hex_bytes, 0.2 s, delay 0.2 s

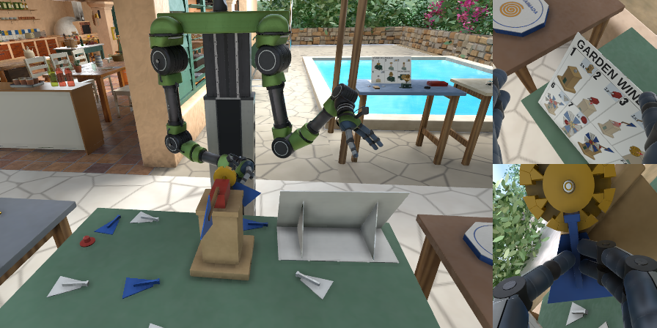R -35 558 967, -14 4 -99, -69 71 13, 2, tips 0 -8 144, 12 11 146, -12 11 146. L 414 438 998, 44 68 -59, -76 -6 -64, 126, tips 0 75 145, 12 -74 147, -12 -74 147. Base. Camera 797, -1 44 90, 100 2 0

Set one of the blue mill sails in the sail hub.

7F280281F800800800FFF800800800800800800800800800800800800800800800000800800800800800800800800800800800800
